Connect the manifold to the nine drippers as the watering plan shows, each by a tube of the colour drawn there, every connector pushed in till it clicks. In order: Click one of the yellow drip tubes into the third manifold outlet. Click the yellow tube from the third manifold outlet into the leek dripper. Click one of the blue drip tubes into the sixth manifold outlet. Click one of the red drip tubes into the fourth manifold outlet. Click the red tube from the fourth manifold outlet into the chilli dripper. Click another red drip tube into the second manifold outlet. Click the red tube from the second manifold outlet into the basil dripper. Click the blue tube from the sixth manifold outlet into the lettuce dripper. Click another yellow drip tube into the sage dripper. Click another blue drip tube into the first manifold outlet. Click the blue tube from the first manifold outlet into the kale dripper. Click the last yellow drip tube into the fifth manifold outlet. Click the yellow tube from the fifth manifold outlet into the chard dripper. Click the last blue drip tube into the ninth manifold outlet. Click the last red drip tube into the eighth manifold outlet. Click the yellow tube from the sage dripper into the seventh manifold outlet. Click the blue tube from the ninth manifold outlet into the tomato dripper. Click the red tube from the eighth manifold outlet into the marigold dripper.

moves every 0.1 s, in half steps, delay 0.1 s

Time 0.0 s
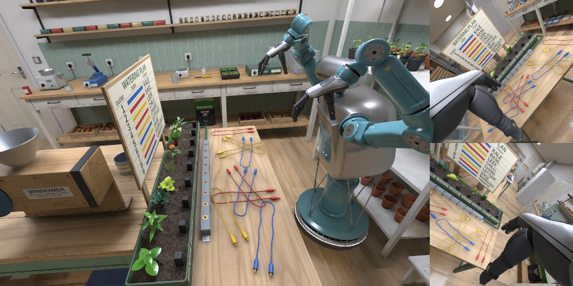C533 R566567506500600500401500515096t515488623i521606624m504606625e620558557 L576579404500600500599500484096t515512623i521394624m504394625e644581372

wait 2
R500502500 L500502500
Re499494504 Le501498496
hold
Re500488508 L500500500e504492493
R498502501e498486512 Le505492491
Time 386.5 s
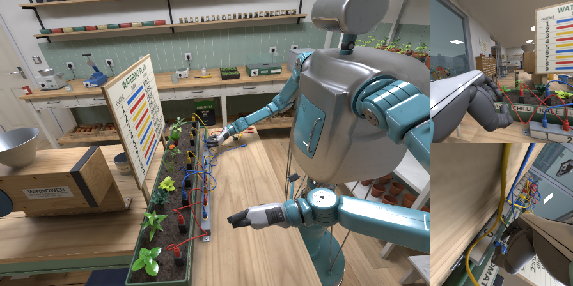C533 R476650487404521518482500402005t518533607i518562608m507543573e589617530 L505620340435565541574541553012t517472606i517434608m506456574e614582296

R498490500
R496486500
R496484500
R494484502
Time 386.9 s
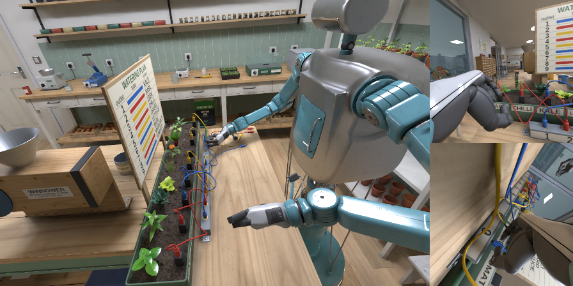C533 R476648487404521518482500402009t518530607i518564608m507544574e589617531 L505620340435565541574541553012t517472606i517434608m506456574e614582296

R494482502
R496486500
hold
hold
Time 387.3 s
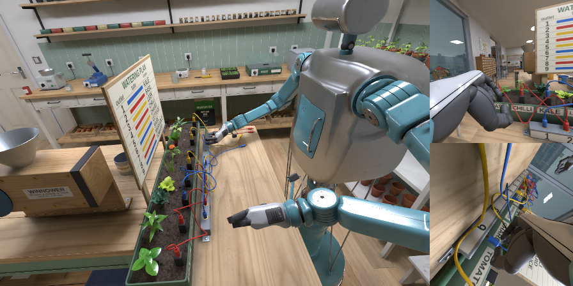C533 R475645487404521518482500402009t518530607i518564608m507544574e587615533 L505620340435565541574541553012t517472606i517434608m506456574e614582296

hold
R496500502t500501500i500499500
R492500504t500505498i500496498m500500499
Rt500502500i500498500m499500500
Rt500504500i501496500
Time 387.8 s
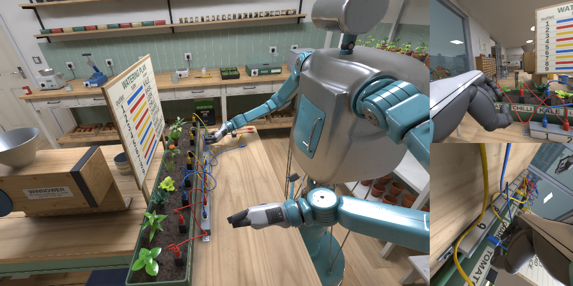C533 R474645487404521518482500402007t518531606i518563607m507544574e587615533 L505620340435565541574541553012t517472606i517434608m506456574e614582296

R500498500i500496501m500500501
Ri500496500
Rt500502500i500495500
Rt500502500i501495500
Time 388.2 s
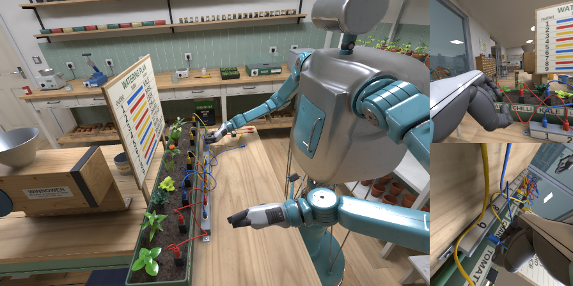C533 R474645488404521518482500402001t518535606i518558608m506544574e586615533 L505620340435565541574541553012t517472606i517434608m506456574e614582296

Rt500502500i501495500
Rt500499499i500499499
Rt501506496i501493496m500500498
Rt501512493i502488493m500500497
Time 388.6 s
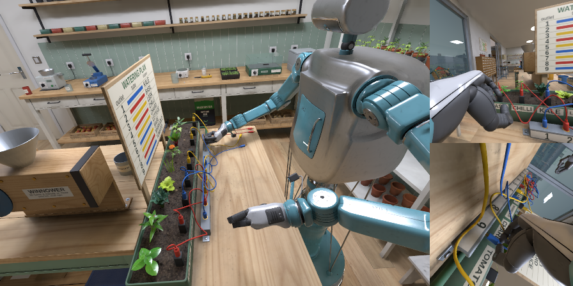C533 R474645487404521518482500402000t518536607i519555608m506544575e586615533 L505620340435565541574541553012t517472606i517434608m506456574e614582296

Rt502514493i503487493m500500497
Rt501511495i502490494m500500497
Rt502513493i503488492m500500497
Rt502514492i503487491m500500497
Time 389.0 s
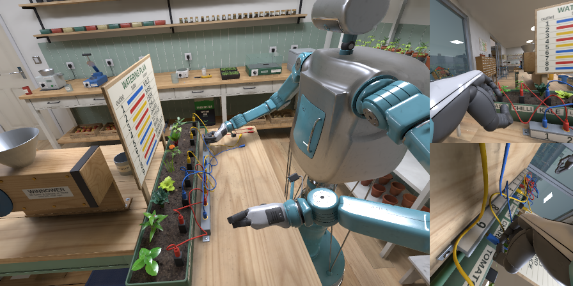C533 R474644487404521518482500402000t517537606i519553608m506544571e586615533 L506620340435565541574541553012t517472606i517434608m506456574e614582296

Rt502516491i503485490m500500497
Rt503517490i504484489m500500497
R500504500t503519488i504482487m500500497
R502508500t503520487i504481486m500500497
